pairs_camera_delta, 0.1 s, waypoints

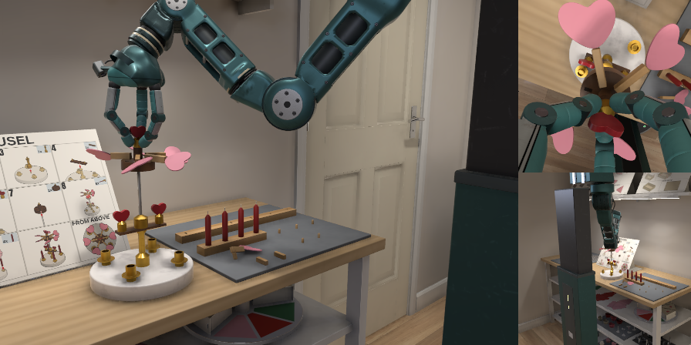R -220 -61 817, -6 98 18, 84 -5 54, 12, tips 0 -12 153, 13 7 153, -13 8 152. Base. Camera 1162, 0 -98 -18

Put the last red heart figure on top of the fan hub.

position x=+0 y=+1 z=+0 rotation rx=+0.0 ry=-0.8 rz=+0.0 grip=+1 thumb thumb_x=+0 thumb_y=-1 thumb_z=+0 index index_x=+0 index_y=+0 index_z=-1 middle middle_x=-1 middle_y=+0 middle_z=+0 | base forward=+0 left=+0 turn_left=+0.0
